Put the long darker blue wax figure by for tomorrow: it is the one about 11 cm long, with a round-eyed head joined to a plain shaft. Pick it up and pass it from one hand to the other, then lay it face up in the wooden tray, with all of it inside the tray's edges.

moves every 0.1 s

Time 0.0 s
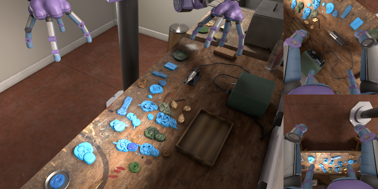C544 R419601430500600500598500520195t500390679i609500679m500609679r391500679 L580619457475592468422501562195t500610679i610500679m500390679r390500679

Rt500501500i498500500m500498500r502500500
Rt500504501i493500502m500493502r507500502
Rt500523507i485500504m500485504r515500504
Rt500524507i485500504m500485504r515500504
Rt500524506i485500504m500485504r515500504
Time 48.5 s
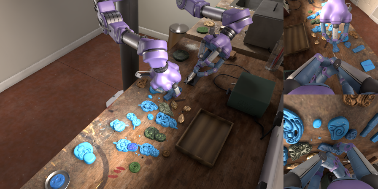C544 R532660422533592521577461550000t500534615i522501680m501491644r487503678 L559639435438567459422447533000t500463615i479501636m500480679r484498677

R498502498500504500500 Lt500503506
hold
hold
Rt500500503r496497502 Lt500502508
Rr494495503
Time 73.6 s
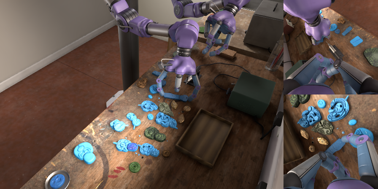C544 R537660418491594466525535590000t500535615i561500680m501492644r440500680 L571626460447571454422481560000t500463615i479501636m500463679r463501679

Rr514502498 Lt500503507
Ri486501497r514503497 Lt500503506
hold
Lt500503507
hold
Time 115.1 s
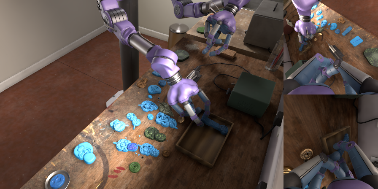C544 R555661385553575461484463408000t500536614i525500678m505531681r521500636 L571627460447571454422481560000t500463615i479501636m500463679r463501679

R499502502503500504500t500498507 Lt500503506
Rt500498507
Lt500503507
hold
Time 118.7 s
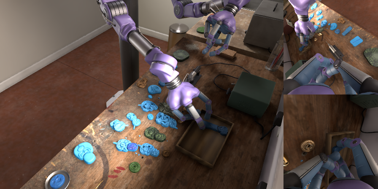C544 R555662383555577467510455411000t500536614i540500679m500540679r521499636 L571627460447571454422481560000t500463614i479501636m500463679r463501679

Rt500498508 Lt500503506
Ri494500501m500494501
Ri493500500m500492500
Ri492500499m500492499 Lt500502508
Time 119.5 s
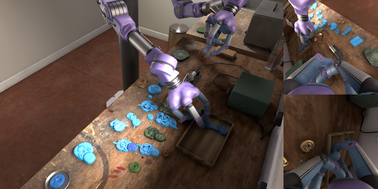C544 R555662383555577467510455412000t500537615i529500679m500528679r521500636 L571626460447571454422481560000t500463615i479501636m500463679r463501679

Rt500498507i493501498m501493497 Lt500503506
Rt500498507i492502497m501493497 Lt500503506
Ri492502497m502493497
Ri492503496m503494497
Ri492504495m504494497 Lt500502508
R498502501
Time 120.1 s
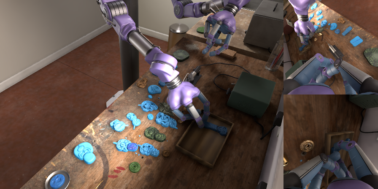C544 R555662383555577467510454412000t500537614i527499679m499527679r521500636 L571626460447571454422481560000t500463615i479501636m500463679r463501679

R496503503
R496503503 Lt500503506
R496503503501500500500
Lt500503506
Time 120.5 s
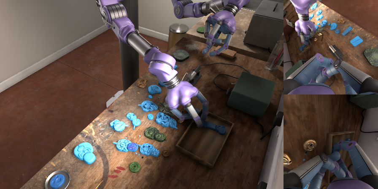C544 R554662384555576467510455411000t500537615i527500678m499528679r521500636 L571627460447571454422481560000t500463614i479501636m500463679r463501679

Lt500503506
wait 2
Ri506500499m500506499 Lt500502508
hold
Rt500497506i506500499m500506499
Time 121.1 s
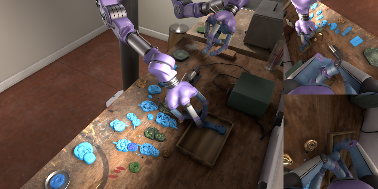C544 R553663384555577467510455411000t500537615i530500677m500531678r521500636 L571627460447571454422481560000t500463616i479501636m500463679r463501679

Ri506500499m499506499
Rt500497507i508500501m499507500
Ri509500501m500509501 Lt500503506
Ri507500502 Lt500503506
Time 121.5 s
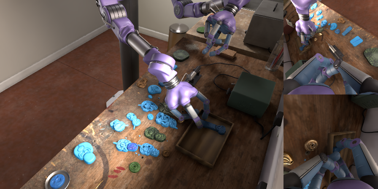C544 R553663384555577467510455411000t500536615i538500677m499539678r521499636 L571627460447571454422481560000t500463615i479501636m500463679r463501679

Rt500498507
Rm501501501
Lt500502508
Rt500497506
hold
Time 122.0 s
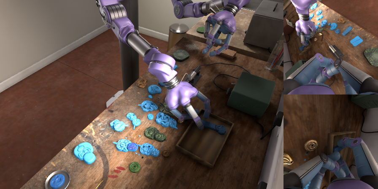C544 R553663384555577467510455411000t500537614i542500678m500542679r521500636 L571627460447571454422481560000t500463616i479501636m500463679r463501679

Lt500503506
R500496500
R499489500501501502500t500498508 Lt500503506
R498480502 Lt500503506
R495470504501502503500t500498507
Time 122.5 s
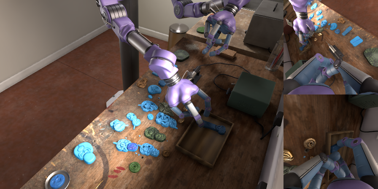C544 R553658384554578467510456411000t500537616i542500678m500542679r521499636 L571627460447571454422481560000t500463614i479501636m500463679r463501679

R489467509502502503500 Lt500503507
R484463513502501503500
R478465518502501503500t500497506 Lt500502508
R472467522502501503500t500497506 Lt500502507
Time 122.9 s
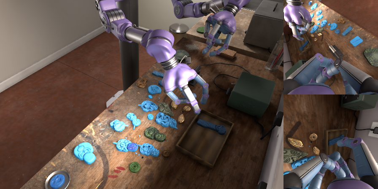C544 R546644389549581467509458410000t500537615i542500678m500542679r521500636 L571627460447571454422481560000t500464615i479501636m500463679r463501679

R468471525502501503500
R467475527503501503500
R469479525503501503500t500498508
R473485521503501503500 Lt500503506
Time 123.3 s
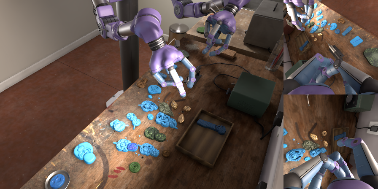C544 R533633400546583468509460409000t500536615i542500678m500542679r521499636 L571626460447571454422481560000t500463615i479501636m500463679r463501679

R481491515t500498507 Lt500503506
R490496508 Lt500503507
R497499502501500501500
Rt500497506
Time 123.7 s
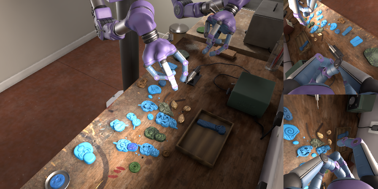C544 R528630404544584469509462408000t500537615i542500678m500542679r521500636 L571626460447571454422481560000t500463615i479501636m500463679r463501679

Rt500497506
hold
hold
Rt500498508 Lt500502507
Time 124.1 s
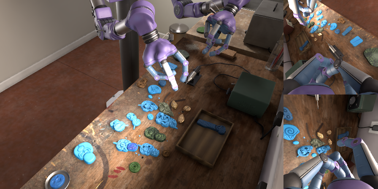C544 R528630404544585470509462408000t500536614i542500678m500542679r521499636 L571627460447571454422481560000t500463614i479501636m500463679r463501679

Lt500503506
Rt500498507
Lt500503507
Lt500502508
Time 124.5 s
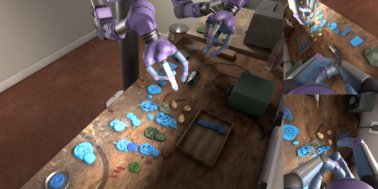C544 R528630404544585470509462408000t500537615i542500678m500542679r521499636 L571627460447571454422481560000t500464614i479501636m500463679r463501679

Rt500497506
Rt500497506
hold
hold
Rt500498508
Lt500503506
Rt500498507
Lt500503507
hold
Rt500497506
Rt500497506 Lt500502507
hold
hold
Rt500498508
Lt500503506
Rt500498507
Lt500503507
hold
Rt500497506
Rt500497506
hold
hold
Rt500498508 Lt500502507
Lt500503506
Rt500498507
Lt500503507
Lt500502508
Rt500497506
Rt500497506
hold
hold
Rt500498508 Lt500503507
Lt500503506
Rt500498507
Lt500503507
hold
Rt500497506
Rt500497506 Lt500502507
hold
hold
Rt500498508
Lt500503506
Rt500498507 Lt500503506
Lt500503507
hold
Rt500497506
Rt500497506
hold
hold
Rt500498508 Lt500502507
Lt500503506
Rt500498507
Lt500503507
Lt500502508
Rt500497506
Rt500497506
hold
hold
Rt500498508
Lt500503506
Rt500498507
Lt500503507
hold
Rt500497506
Rt500497506 Lt500502507
hold
hold
Rt500498508 Lt500503507
Lt500503506
Rt500498507
Rt500497506 Lt500503507
hold
Rt500497506
Rt500497506 Lt500502507
hold
hold
Rt500498508
Lt500503506
Rt500498507
Lt500503507
hold
Rt500497506
Rt500497506
hold
hold
Rt500498508 Lt500502507
Lt500503506
hold
Lt500503507
hold
Rt500497506 Lt500502508
Rt500497506
hold
hold
Rt500498508 Lt500503506
hold
hold
Rt500497506
Lt500502508
Rt500497506
Rt500497506 Lt500502507
hold
hold
Rt500498508
Lt500503506
hold
Lt500503507
hold
Rt500497506
Rt500497506
hold
hold
Rt500498508 Lt500502507
Lt500503506
hold
Rt500497506 Lt500503507
hold
Rt500497506 Lt500502508
Rt500497506
hold
hold
Rt500498508 Lt500503506
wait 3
Lt500502508
Rt500497506
Rt500497506 Lt500502507
hold
hold
Rt500498508
Lt500503506
hold
Rt500497506 Lt500503507
hold
Rt500497506
Rt500497506
hold
Rt500497507
Lt500502507
Lt500503506
Rt500498507
Lt500503507
done
